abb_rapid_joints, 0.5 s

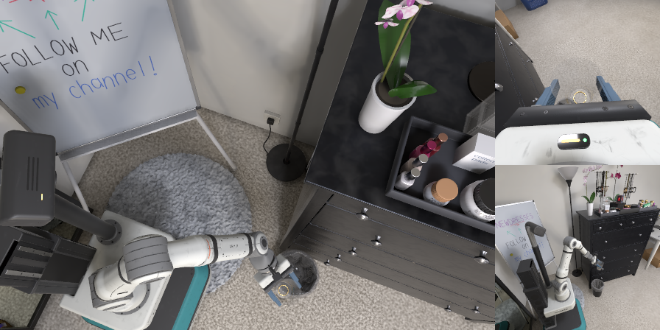R joints -36 23 121 -80 45 -48, 564 176 792, 67 -38 -64, -50 -87 -1, 73. Torso joints 289. Camera 446 111 2151, -10 29 -95, 94 35 1
MoveAbsJ [-36.3,23.1,120.9,-80.3,45.3,-48.3], vmax, fine, tool0;
g_MoveTo 72.5;
Set_torso [289.1];

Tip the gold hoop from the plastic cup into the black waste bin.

MoveAbsJ [-36.3,22.9,120.8,-80.0,45.3,-48.7], vmax, fine, tool0;
g_MoveTo 68.0;
Set_torso [280.6];
